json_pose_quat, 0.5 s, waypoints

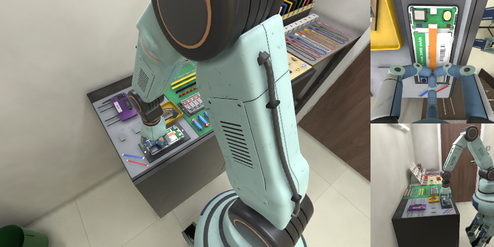R 370 65 30, 0 1 -100, -87 49 1, 5, tips 0 -11 132, 10 7 132, -8 4 132. Camera 29 169 643, 47 -33 -82, -57 -82 0
{"arm": {"position": [0.370, 0.065, 0.030], "rotation": [0.004, -0.505, 0.863, 0.007], "gripper": 0.005, "thumb": [0.000, -0.011, 0.132], "index": [0.010, 0.007, 0.132], "middle": [-0.008, 0.004, 0.132]}}

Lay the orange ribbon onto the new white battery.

{"arm": {"position": [0.370, 0.066, 0.026], "rotation": [0.000, -0.505, 0.863, 0.005], "gripper": 0.000, "thumb": [0.000, -0.008, 0.131], "index": [0.008, 0.005, 0.131], "middle": [-0.005, 0.003, 0.130]}}
